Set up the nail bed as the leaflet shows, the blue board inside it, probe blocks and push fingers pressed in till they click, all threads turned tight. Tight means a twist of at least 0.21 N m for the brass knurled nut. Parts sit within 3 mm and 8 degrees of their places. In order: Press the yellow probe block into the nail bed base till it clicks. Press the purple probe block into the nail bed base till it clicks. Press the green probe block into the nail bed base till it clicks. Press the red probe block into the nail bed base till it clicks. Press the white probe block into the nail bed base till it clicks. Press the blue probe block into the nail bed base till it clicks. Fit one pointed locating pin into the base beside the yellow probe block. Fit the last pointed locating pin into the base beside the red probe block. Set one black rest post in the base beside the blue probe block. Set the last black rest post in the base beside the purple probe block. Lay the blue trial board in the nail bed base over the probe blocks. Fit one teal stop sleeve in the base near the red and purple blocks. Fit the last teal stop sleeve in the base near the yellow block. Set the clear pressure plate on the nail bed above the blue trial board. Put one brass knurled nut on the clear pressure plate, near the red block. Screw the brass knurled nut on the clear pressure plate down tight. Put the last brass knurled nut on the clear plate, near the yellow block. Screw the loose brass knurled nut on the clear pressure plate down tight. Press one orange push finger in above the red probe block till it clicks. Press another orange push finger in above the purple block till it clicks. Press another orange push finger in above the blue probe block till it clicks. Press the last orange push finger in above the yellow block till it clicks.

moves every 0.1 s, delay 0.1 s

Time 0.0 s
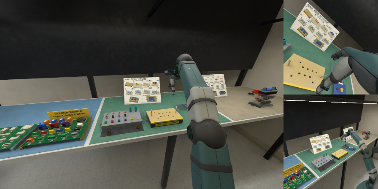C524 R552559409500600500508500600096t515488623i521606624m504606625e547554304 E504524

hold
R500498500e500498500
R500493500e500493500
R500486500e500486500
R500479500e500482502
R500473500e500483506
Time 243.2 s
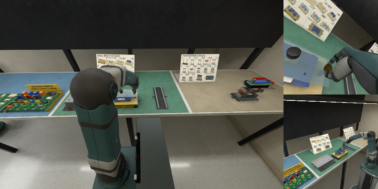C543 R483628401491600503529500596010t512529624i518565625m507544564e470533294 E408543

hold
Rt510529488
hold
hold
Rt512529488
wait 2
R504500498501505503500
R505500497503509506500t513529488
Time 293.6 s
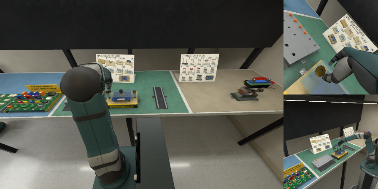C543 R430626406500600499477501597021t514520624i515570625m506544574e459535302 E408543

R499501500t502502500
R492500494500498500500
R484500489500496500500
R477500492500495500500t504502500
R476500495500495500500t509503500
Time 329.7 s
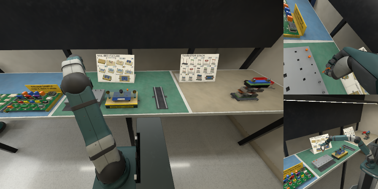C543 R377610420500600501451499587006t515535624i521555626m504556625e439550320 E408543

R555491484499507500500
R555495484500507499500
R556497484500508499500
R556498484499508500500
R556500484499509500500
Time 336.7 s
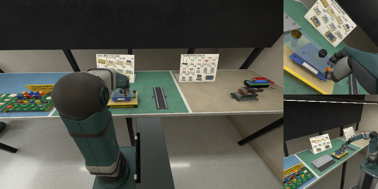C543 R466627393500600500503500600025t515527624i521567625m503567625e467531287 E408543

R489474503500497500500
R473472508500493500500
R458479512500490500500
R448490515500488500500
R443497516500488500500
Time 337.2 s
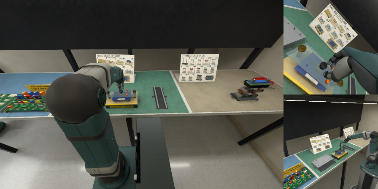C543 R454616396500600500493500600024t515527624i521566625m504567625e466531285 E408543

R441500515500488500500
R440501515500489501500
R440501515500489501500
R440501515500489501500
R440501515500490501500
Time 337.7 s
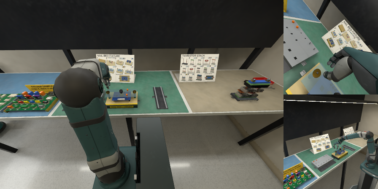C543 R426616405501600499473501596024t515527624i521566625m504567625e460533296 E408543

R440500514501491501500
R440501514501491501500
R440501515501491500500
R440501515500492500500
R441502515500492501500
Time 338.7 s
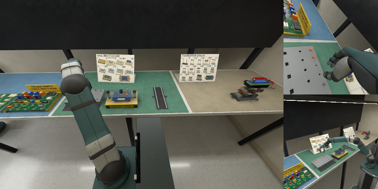C543 R367618421501600499446501584024t515527624i521566625m504567625e435554323 E408543

R453529512501495501500
R461538510501496501500
R473543507
R486541503
R496532501
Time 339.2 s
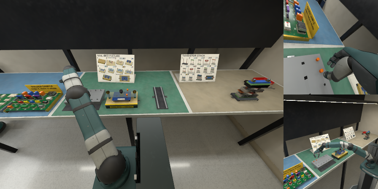C543 R348636426500600500440500580024t515527624i521566625m504567625e421576333 E408543

R500524500500500500500
R500514500
R500507500
hold
hold
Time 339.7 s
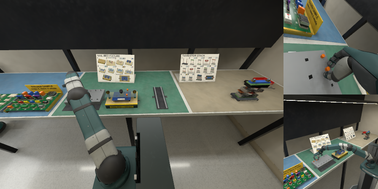C543 R348644426500600500440500580024t515527624i521566625m504567625e420579335 E408543

hold
R499499499
R499498499
R499498499
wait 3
Rt500504500i500496500m500496500
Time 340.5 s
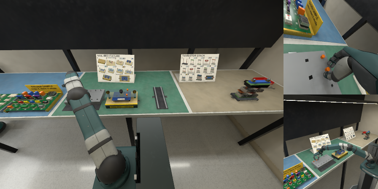C543 R347644426500600500440500580024t515527624i521566625m504567625e420579335 E408543

hold
Ri500496500m500496500
Rt500503500i500496500m500496500
Rt500503500i500496500m500496500
Rt500503500i500496500m500496500
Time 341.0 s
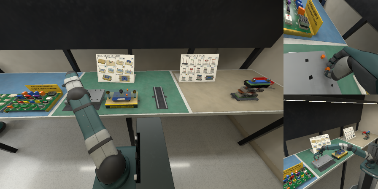C543 R347644426500600500440500580014t515532624i521560625m504561625e420579335 E408543

Rt500503500i500496500m500496500
Rt500503500i500495500m500496500
Rt500503500i500495500m500496500
Rt500501500i500499500m499500500
Rt500505498i499498498m500500499
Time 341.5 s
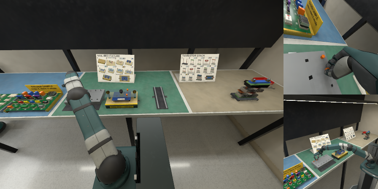C543 R347644426500600500440500580006t515534624i522555626m504556626e420579335 E408543

Rt501508498i499496498m500499499
R500495500t500506498i499497498
R500484500t500504499i500497499
R501470499m500498499
R503457499
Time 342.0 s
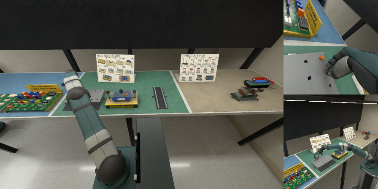C543 R347640426500600500440500580005t515536624i521556625m504557625e420579334 E408543

R512451498500501500500i500496499
R524453496500502500500
R536459493500504500500
R545468491500505500500t500505499
R551477490500506500500t500504499i500498499m500498500
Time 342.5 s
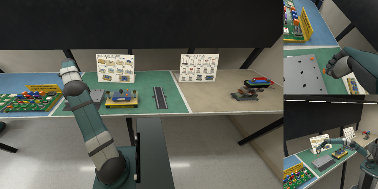C543 R358617423500600500444500583000t515538623i521552624m504555624e426566330 E408543

R554485490500506499500t501504499i500498499
R545490492499505499500t500501501i500499501m500497501
R524496496m500497501
Rt500501501i500498501m500497501
Rt500501500i499500500m500499500
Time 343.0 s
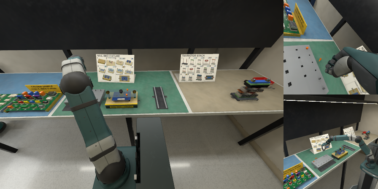C543 R377611420500600500450500587000t515540624i521552625m504552625e439549320 E408543

R501500501500500500500t500504499i499496499m500498499
Rt501509497i499494497m500497498
Rt501507498i500494498
Rt501503499i500497499m500499500
hold
hold
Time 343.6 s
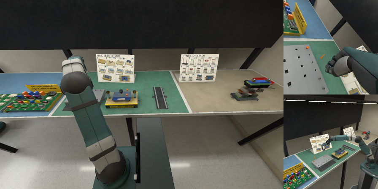C543 R378612420500600500450500587000t515541624i521551625m504550625e439550320 E408543

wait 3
Rt500501500i500501500m500499499
Rt500489502i500516503m501493491
Rt499470503i498534503m502488473
Rt499464502i497544500m502493459
Rt501463498i496537496m501502463
Rt501472496i496522495
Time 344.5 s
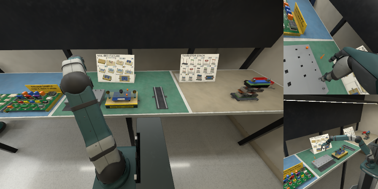C543 R378612420500600500450500587040t514510627i519591628m506538588e439550320 E408543

hold
Rm500501498
hold
B502500500
B509500500
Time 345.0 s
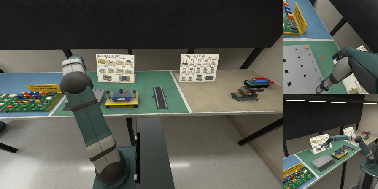C543 R378612420500600500450500587072t515488623i516606624m506543575e439550320 E408543

B518500500
B528500500
B536500501
B544500501
B552500501
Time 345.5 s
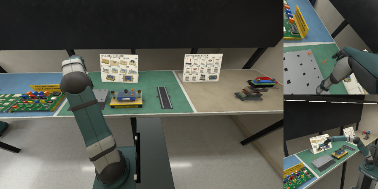C543 R378612420500600500450500587072t515488623i516606624m506543575e441550320 E408543

B558500500
B564500500
B568500501
B571500501
B573500501
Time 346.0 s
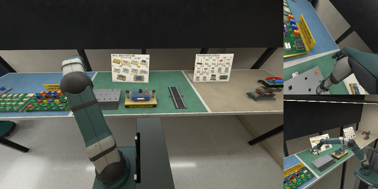C543 R378612420500600500450500587072t515488623i516606624m506543575e443550320 E408543

B574500500
B573500500
B572500500
B569500501
B564500501
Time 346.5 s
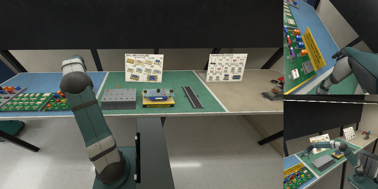C543 R378612420500600500450500587072t515488623i516606624m506543575e443550320 E408543

B559500500
B554500500
B546500500
B538500500
B529500500
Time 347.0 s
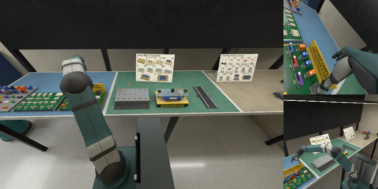C543 R378612420500600500450500587072t515488623i516606624m506543575e442550320 E408543

B521500500
B511500500
hold
hold
hold
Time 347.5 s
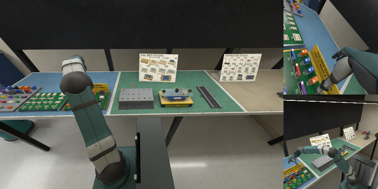C543 R378612420500600500450500587072t515488623i516606624m506543575e439550320 E408543

hold
R507500502500503502500t500510502i499494502
R517500506500507504500t500516502i499488502
R527499509500512506500t500514501i500489501
R534500511500514507500t500510500i500489500
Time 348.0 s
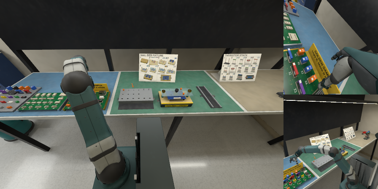C543 R382612421497600500456498590055t515500625i515596626m506543575e441549320 E408543

R539500512500516508500t500509499i500490499
R540500513501517509500t500510500i500489500
R540500513501517509500t500511500i500488500
R541500513501517509500t500511500i500488500
R542500513501517509500t500509500i500488500
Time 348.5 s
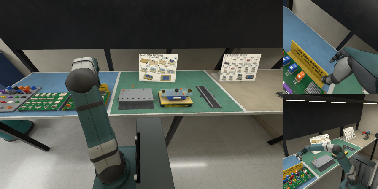C543 R401612428482598504485493599031t515515625i515579625m506543575e449544317 E408543

R542500513502517509500t500508500i500495500
R542501512502516509500t500502500i500495500
R541501512502516510500t500504500i500496500
R542500513502516510500t500502499i500496499m500500499
R542501513502516510500t501508498i501492498m500500497
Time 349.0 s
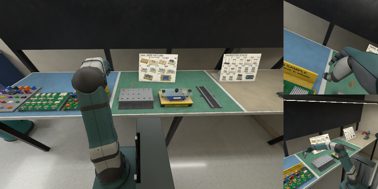C543 R421612434467593515516490598017t515524625i515569625m506543575e456542315 E408543

R543502513502516510500t500502500i500498500m500501500
R543502513503516510500t500504500i500496500m500500499
R543504512504516510500t500505499i500496499m500500497
R543506512504516511500t500498500i500503500m500500501
R543508513504516511500
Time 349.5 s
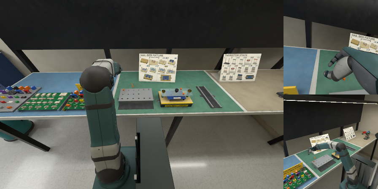C543 R441612441457585530545491589007t516531623i516562624m506543571e461542316 E408543

R543510513504515511500
R544514513504515510500
R544519512505515511500
R543527512505515511500
R541535512505513510500
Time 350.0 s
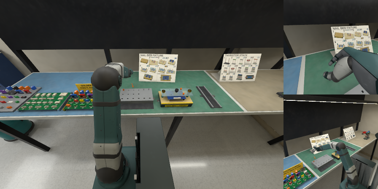C543 R462619449452573549568496573014t515526624i516568625m506544574e467545321 E408543

R533543510504510508500
R524547506503507505500
R513544503502504503500
R506538501
R502529500
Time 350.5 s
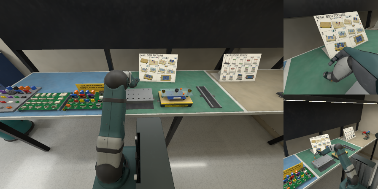C543 R474641453452565559578501563014t515526624i516568625m506544574e472554332 E408543

R501520499
R501510499
hold
hold
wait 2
R500508500
